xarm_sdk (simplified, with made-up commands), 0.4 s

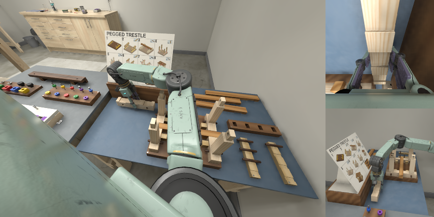R 569 465 43, 9 -23 -97, 93 36 0, 44. Base. Head 31 49. Camera 223 41 574, 56 34 -75, 52 -85 0
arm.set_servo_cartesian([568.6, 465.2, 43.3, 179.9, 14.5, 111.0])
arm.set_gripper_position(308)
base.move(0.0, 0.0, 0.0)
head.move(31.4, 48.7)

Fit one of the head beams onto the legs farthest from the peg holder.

arm.set_servo_cartesian([563.6, 451.9, 156.6, 179.8, 14.4, 116.3])
arm.set_gripper_position(225)
